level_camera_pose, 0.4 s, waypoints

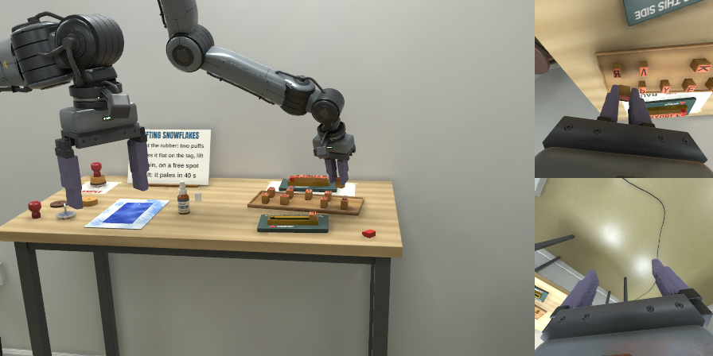R -235 240 772, 1 100 0, -71 1 -70, 94. L 174 419 1404, 17 95 28, -84 -1 54, 21. Base. Camera 507, -1 28 96, 100 3 0
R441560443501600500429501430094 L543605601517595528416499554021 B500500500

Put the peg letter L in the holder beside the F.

L527605582529595508470501595000
